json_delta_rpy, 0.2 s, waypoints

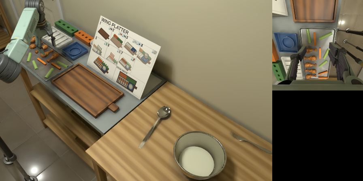R 556 -139 159, 0 0 -100, -100 0 0, 69. Base. Camera 28 -1244 1035, 51 45 -74, 66 -75 0

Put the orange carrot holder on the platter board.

{"arm": {"position": {"x": 37.4, "y": 9.0, "z": -10.0}}}
